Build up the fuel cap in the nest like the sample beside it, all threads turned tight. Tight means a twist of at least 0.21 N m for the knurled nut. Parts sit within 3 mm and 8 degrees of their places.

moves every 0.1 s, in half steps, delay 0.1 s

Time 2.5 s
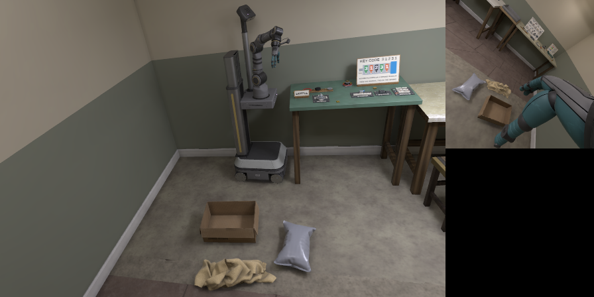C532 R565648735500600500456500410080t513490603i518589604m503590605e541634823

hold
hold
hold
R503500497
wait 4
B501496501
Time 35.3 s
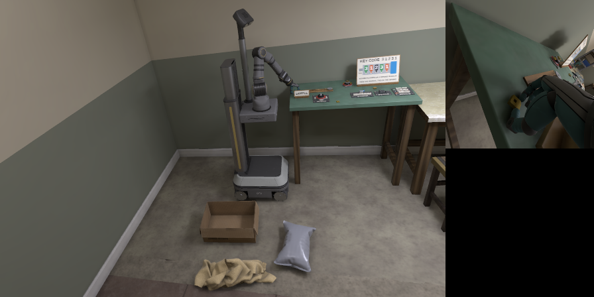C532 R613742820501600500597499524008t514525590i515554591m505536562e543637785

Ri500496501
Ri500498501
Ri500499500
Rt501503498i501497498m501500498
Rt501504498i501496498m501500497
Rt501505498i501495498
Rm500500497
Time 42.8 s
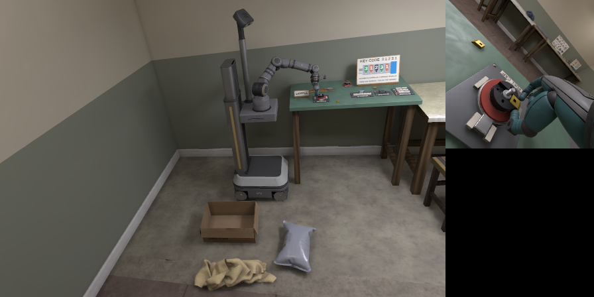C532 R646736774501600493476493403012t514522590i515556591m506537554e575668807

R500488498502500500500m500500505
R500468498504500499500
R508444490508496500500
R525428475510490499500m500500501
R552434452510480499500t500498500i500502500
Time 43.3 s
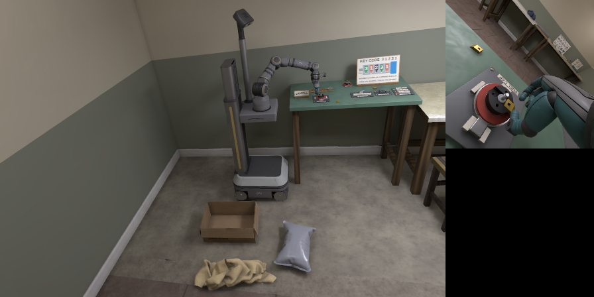C532 R646732774501600495476495403013t514521590i514557591m506537561e574666806

R582458425506468500500e546498447
R606482407504458501500e566518435
R620496395500454502500e575540431
R611510401500456500500e572552434
R593526418500462500500e560558445
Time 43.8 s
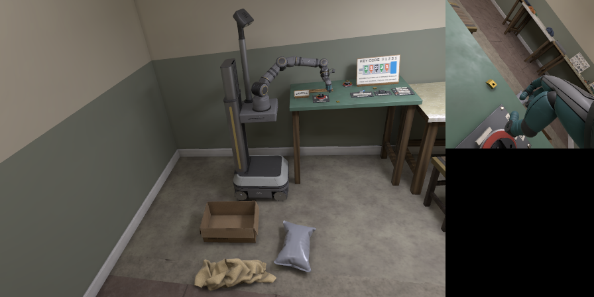C532 R666723757500600500502500400016t514520590i514559592m506537562e584666795

R566544442500472500500e544554462
R537554468
R517548485
hold
R500512498
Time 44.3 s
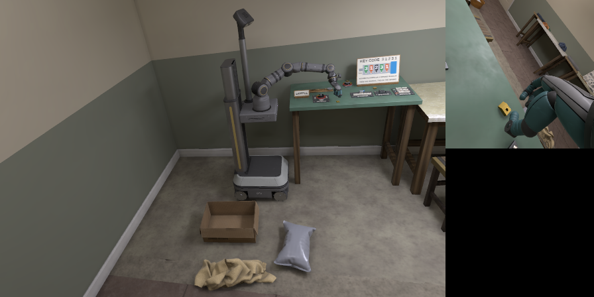C532 R677732748499600500517500401016t514520590i514559592m506537562e593677787

hold
hold
hold
R505514495
R510528491
R510538489
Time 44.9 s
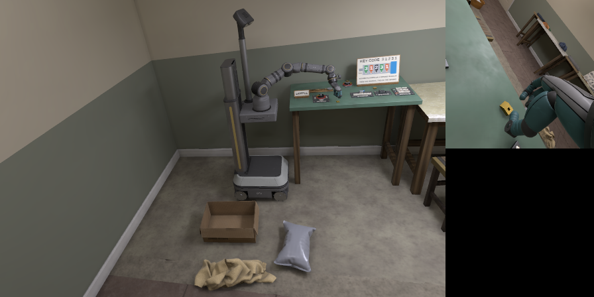C532 R677733748500600500517500401016t514520590i514559592m506537562e593677788

R508538492
R505534495
R501530498
R500520498
hold
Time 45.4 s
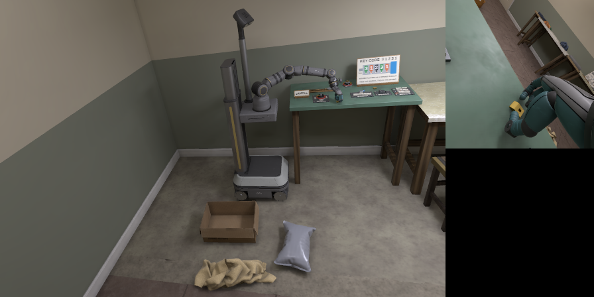C532 R679741747500600500517500401016t514520590i514559592m506537562e595682786

hold
R500502500500502500500t500503500i500498500
Rt500505500i500496500
hold
Ri500496501
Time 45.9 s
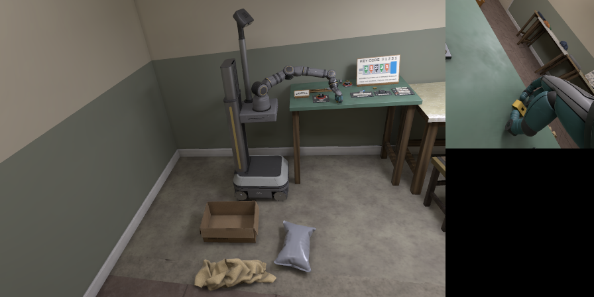C532 R679742747500600499516499401012t514522590i514557591m506537562e595683786

Ri500496501
Rt500502500i500496501
Rt500502500i500495500
Rt500503500i500495500
Rt500499500i500499500
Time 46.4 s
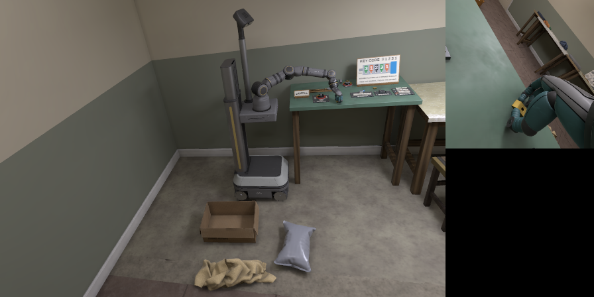C532 R679742747500600499516499401006t514525591i515552591m506537562e595683786

Rt500502499i500498499m500500499
Rt501504498i501496498m500500497
hold
Rt501505498i501495498m500500497
Rm500500497
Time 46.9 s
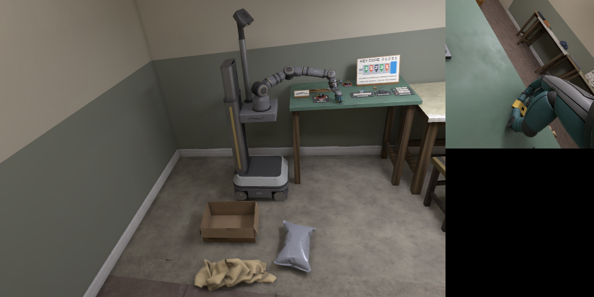C532 R679742747500600499516499401005t514526590i515551591m506537558e595683786

hold
Rm500500497
hold
R500496498
R500488498m500500498
R500472500
R497450503
R480440520500506500500m500501499
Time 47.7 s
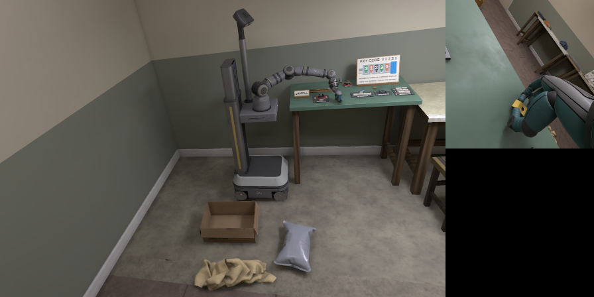C532 R679741747500600500516500401005t515526590i515551591m506537554e595682786

R453442549500518500500
R428450581502528500500
R408456600500534500500e437448574
R403460604500534500500
R406464599500534502500
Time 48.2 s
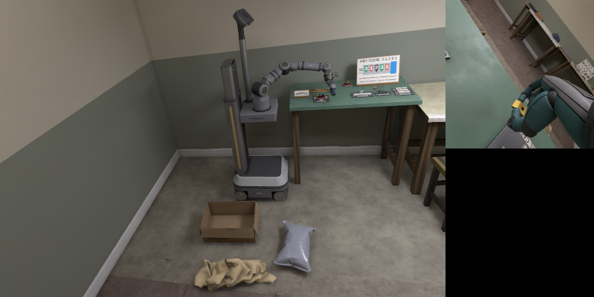C532 R671730756501600500506500400006t515526590i515551591m506538553e588674796

R421470584500530502500
R440478563500522502500
R461486541500514502500
hold
hold
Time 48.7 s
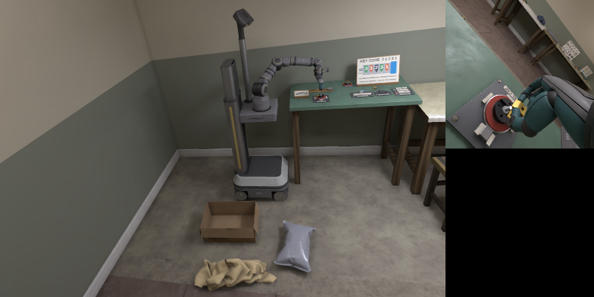C532 R654724774501600500485500401006t515526590i515551591m506538553e576668805

hold
hold
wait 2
R510506491504500499500
R523512484508498498500
R533520477514496497500
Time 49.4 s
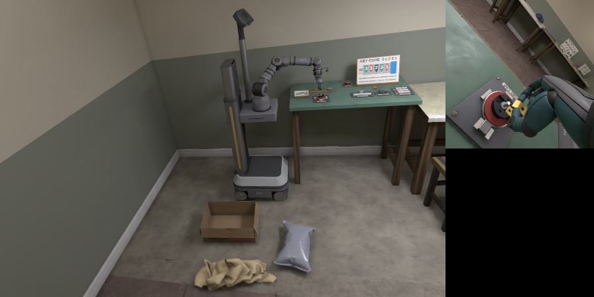C532 R652724776500600500483500401006t515526590i515551591m506538553e576668805

R539526474517494496500
R531528477517494496500
R521530484517496496500
R510528491515498496500
R502528493512500497500
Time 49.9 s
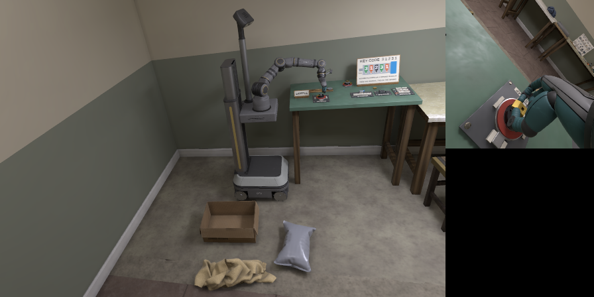C532 R659728772502599510486510401006t515526590i515551591m506538553e581669801

R501522496508500498500
R499516496
R499510496
R499506494
hold
